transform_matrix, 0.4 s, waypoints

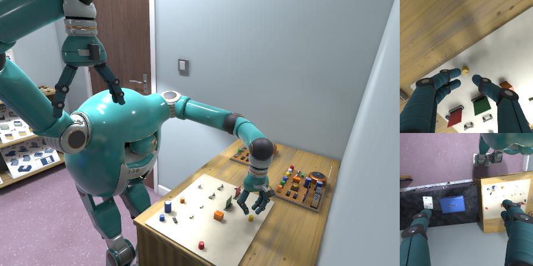R 330 -291 448, 0 0 -100, 0 100 0, 126, tips 0 -75 146, 12 74 147, -12 74 147. L 610 83 56, 1 0 -100, -51 -86 0, 20, tips 0 19 145, 12 -18 146, -12 -18 146. Base. Camera 850 -575 624, -54 74 -40, 79 61 5
right matrix: -1.000 0.001 0.001 0.330 0.001 1.000 0.000 -0.291 -0.001 0.000 -1.000 0.448; gripper: 0.126; thumb: 0.000 -0.075 0.146; index: 0.012 0.074 0.147; middle: -0.012 0.074 0.147
left matrix: 0.858 -0.514 0.005 0.610 -0.514 -0.858 0.000 0.083 0.005 -0.003 -1.000 0.056; gripper: 0.020; thumb: 0.000 0.019 0.145; index: 0.012 -0.018 0.146; middle: -0.012 -0.018 0.146
base: 0.000 0.000 0.000

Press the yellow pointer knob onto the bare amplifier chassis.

left matrix: 0.919 -0.395 0.002 0.611 -0.395 -0.919 -0.004 0.083 0.003 0.003 -1.000 0.042; thumb: 0.000 0.020 0.145
